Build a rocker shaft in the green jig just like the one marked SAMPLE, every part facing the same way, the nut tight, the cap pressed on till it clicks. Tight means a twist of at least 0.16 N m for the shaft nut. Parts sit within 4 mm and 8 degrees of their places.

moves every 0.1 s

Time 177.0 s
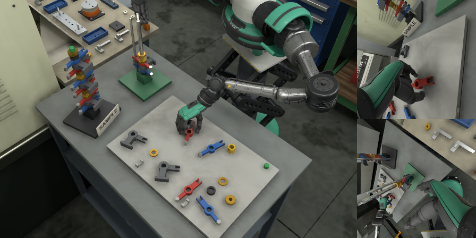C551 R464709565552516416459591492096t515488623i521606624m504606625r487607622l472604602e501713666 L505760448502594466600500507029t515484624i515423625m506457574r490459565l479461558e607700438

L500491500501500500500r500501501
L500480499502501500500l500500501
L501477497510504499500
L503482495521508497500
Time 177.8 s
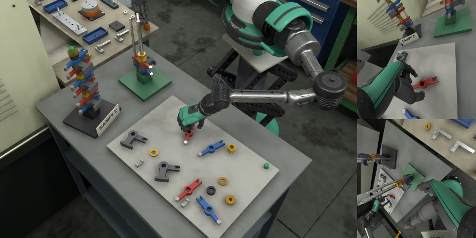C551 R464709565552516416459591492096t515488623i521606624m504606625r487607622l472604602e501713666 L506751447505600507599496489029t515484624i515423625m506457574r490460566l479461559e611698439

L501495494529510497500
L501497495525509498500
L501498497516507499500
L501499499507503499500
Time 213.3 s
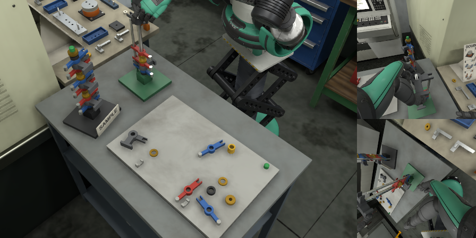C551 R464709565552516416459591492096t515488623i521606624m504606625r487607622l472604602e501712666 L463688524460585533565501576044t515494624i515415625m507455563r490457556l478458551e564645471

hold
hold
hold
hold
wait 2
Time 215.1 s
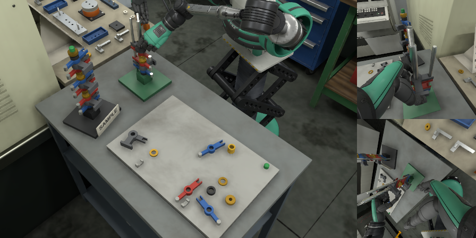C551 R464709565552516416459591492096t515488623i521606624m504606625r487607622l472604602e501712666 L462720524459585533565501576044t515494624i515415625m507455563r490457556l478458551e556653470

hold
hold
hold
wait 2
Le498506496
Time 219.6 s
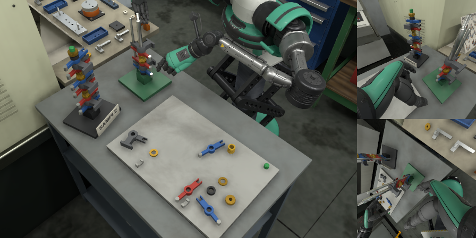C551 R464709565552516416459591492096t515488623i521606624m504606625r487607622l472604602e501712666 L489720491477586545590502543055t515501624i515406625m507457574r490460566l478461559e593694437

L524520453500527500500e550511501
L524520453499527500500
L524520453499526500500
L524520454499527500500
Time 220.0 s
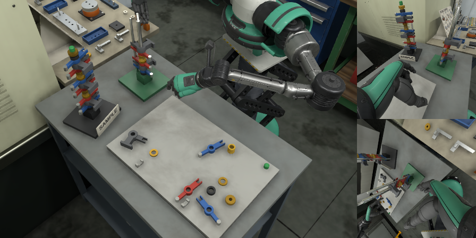C551 R464709565552516416459591492096t515488623i521606624m504606625r487607622l472604602e501712666 L500728471495587550600502506055t515501624i515406625m507457574r490460566l478461559e609698438

L525520454499527500500
L525520455499527500500
L525520455499527500500
L524520455498528500500
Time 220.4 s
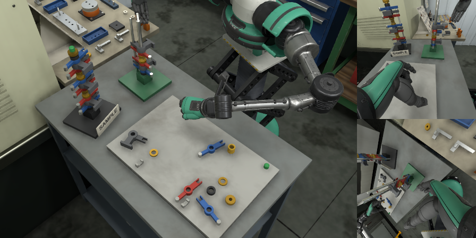C551 R464709565552516416459591492096t515488623i521606624m504606625r487607622l472604602e501712666 L511737452513587547595502469055t515501624i515406625m507457574r490460566l478461559e609701438

L524520455498528499500e475504497
L524520456498527499500
L524520456498527499500
L522518462499524499500
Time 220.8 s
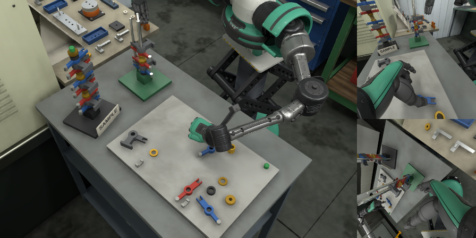C551 R464709565552516416459591492096t515488623i521606624m504606625r487607622l472604602e501712666 L522745433529588537577502436055t515501624i515406625m507457574r490460566l478461559e599704437

L517514470499519499500
L510509482498513499500
L504503493
hold
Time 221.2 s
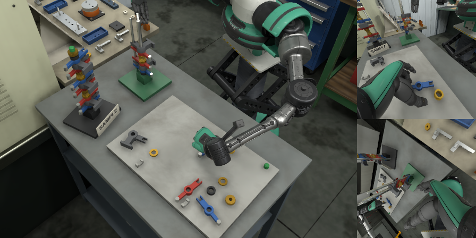C551 R464709565552516416459591492096t515488623i521606624m504606625r487607622l472604602e501712666 L526748426534588532567501425055t515501624i515406625m507457574r490460566l478461559e591705438

hold
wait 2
L500500500
hold
hold
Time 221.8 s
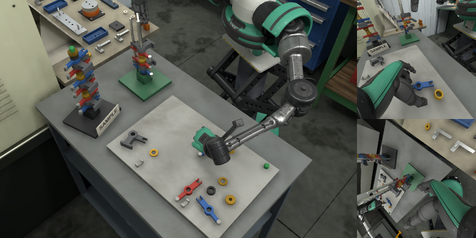C551 R464709565552516416459591492096t515488623i521606624m504606625r487607622l472604602e501712666 L526748426535588531566500425055t515501624i515406625m507457574r490460566l478461559e591705438

L497509503t500497500i500503500
L494517506t500491500i500509500
L494521506500501500500t500488500i500512500
L496520504t500489500i500512500
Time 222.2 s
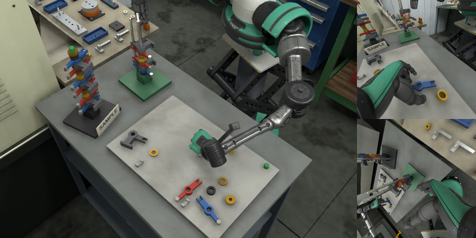C551 R464709565552516416459591492096t515488623i521606624m504606625r487607622l472604602e501712666 L524755428535588531566500425040t515491624i515416625m507457574r490460566l478461559e589707438

L498518502t500499500i500501500
L500515501500500500500t500491499i501509499m500500499r500500499l501500499
L501509500t500499500i500503500m499500500r500500501l501500500
Lt500497500r500500501
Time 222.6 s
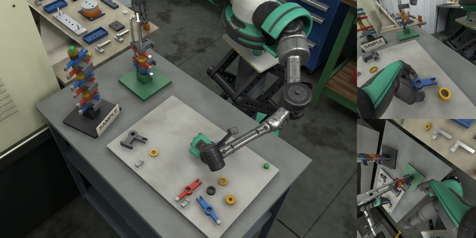C551 R464709565552516416459591492096t515488623i521606624m504606625r487607622l472604602e501712666 L524760429535588531566500425031t515486624i515423625m506457574r490460566l479461559e588709438

L500500500t500494500i500507500r500499500
Lt501482498i502518497m500500497r500500497l500499498
Lt500499500i500501500m501500500r500500499l500500501
Li500492500r500500501l500500501
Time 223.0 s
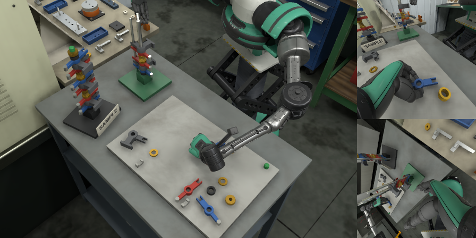C551 R464709565552516416459591492096t515488623i521606624m504606625r487607622l472604602e501712666 L524760429535588531566500425020t515478624i516430625m506457573r490460565l479461559e588709438

Lt500509501i499488501
Lt500504500i500495500r500500501
Lt500501500
Li500501500
Lt500496500i500502500
Lt500494500i500505500
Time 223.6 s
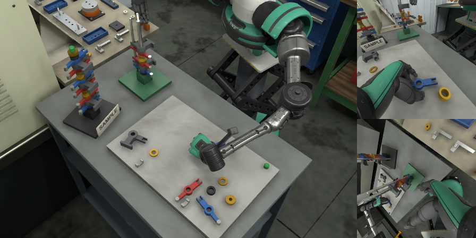C551 R464709565552516416459591492096t515488623i521606624m504606625r487607622l472604602e501712666 L524760429535588531566500425029t515484624i515422625m507457574r490460566l479461560e588709438

hold
Lt500496500i500504500
Lt500496500i500504500
Lt500496500i500504500
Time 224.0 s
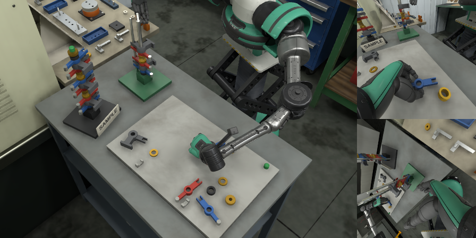C551 R464709565552516416459591492096t515488623i521606624m504606625r487607622l472604602e501712666 L524760429535588531566500425020t515477624i515428625m507457574r490460566l479461560e588709438

Lt500496500i500504500
Lt500495500i500504500
Lt500501500i500504500
Lt500499500i500499500
Lt500494499i500504499r500500499l500500499
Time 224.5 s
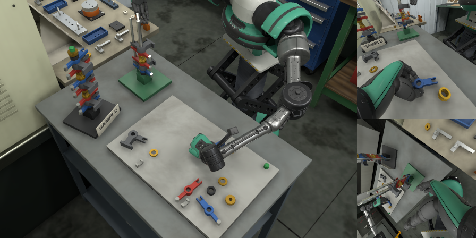C551 R464709565552516416459591492096t515488623i521606624m504606625r487607622l472604602e501712666 L524760429535588531566500425016t515475625i515432625m507457574r490460566l479461560e588709438

Lt501489498i501509498m500500497r500500497l500500497
Lt501486496i502512497l501500497
Lm500500497r500500497
Lt501487497i502513497m500500497r500500497l501499497
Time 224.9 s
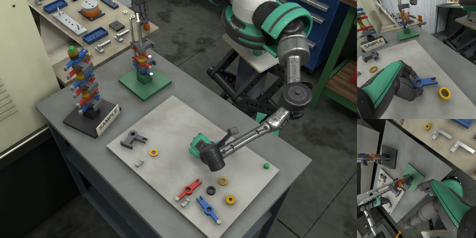C551 R464709565552516416459591492096t515488623i521606624m504606625r487607622l472604602e501712666 L524760429535588531566500425013t515472624i516432625m507457571r490460563l479461557e588709438

Li501513497m500500497
Lm500500497r500500497l500500498
Lm500500497r500500497l500500498
hold
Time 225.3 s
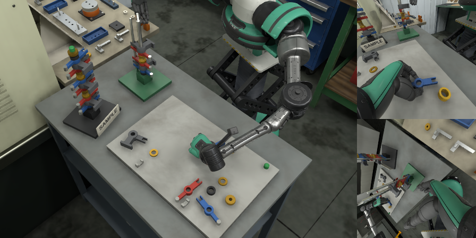C551 R464709565552516416459591492096t515488623i521606624m504606625r487607622l472604602e501712666 L524760429535588531566500425013t515472624i515433625m507457567r490460560l479460554e588709438

Lm500500497r500499497l500499498
hold
hold
L500498500m500499498r499499499l500499499
L500488500e501493499
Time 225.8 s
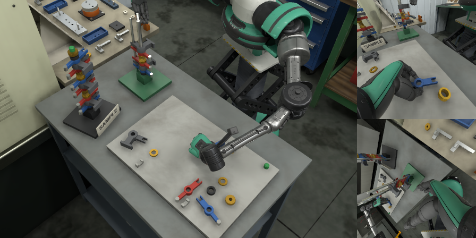C551 R464709565552516416459591492096t515488623i521606624m504606625r487607622l472604602e501712666 L524760429535588531566500425013t515472624i515433625m507456563r490458557l478459552e588709438

L499476501500499500500e503489498
L496467506500495500500m500499500r500498499e509488498
L492463513500490500500e516489498
L486461521500484500500e521488498
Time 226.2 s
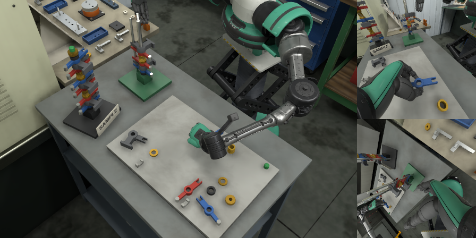C551 R464709565552516416459591492096t515488623i521606624m504606625r487607622l472604602e501712666 L521746432532588534573500432014t515472624i515433625m507455563r490457556l478458551e592705438

L482461528500478500500
L480461532500475500500
L479461533501474500500
L479461532501474501500
